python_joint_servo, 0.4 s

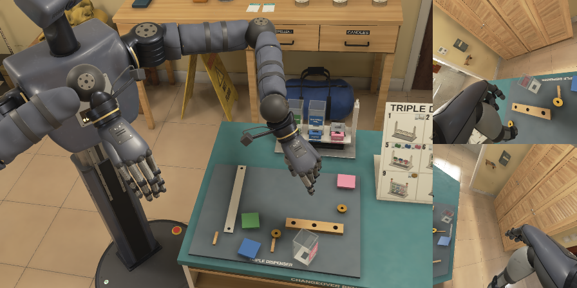R joints 112 30 -79 112 -101 98 -100, 484 -58 445, 0 0 -100, 100 0 0, 96, tips 15 -12 123, 21 106 124, 4 106 125, -13 107 122, -28 104 102. L joints 80 62 -88 102 56 -58 35, 591 314 196, 2 16 -99, -98 21 1, 41, tips 14 -8 124, 14 -85 125, 6 -44 74, -10 -40 66, -21 -39 60. Torso joints 834. Base. Camera 1115 -275 1123, -60 39 -70, 63 77 -12
right.servo_j([1.947, 0.524, -1.383, 1.955, -1.769, 1.704, -1.745])
right.gripper.move(0.096)
right.move_thumb(0.015, -0.012, 0.123)
right.move_index(0.021, 0.106, 0.124)
right.move_middle(0.004, 0.106, 0.125)
right.move_ring(-0.013, 0.107, 0.122)
right.move_little(-0.028, 0.104, 0.102)
left.servo_j([1.392, 1.077, -1.532, 1.787, 0.973, -1.007, 0.615])
left.gripper.move(0.041)
left.move_thumb(0.014, -0.008, 0.124)
left.move_index(0.014, -0.085, 0.125)
left.move_middle(0.006, -0.044, 0.074)
left.move_ring(-0.010, -0.040, 0.066)
left.move_little(-0.021, -0.039, 0.060)
torso.move(0.834)
base.move(0.000, 0.000, 0.000)

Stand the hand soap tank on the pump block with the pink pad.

right.servo_j([1.949, 0.523, -1.381, 1.955, -1.766, 1.705, -1.744])
left.servo_j([1.319, 0.684, -1.560, 1.471, 0.714, -1.217, 1.016])
left.move_thumb(0.015, -0.008, 0.124)
left.move_index(0.014, -0.086, 0.125)
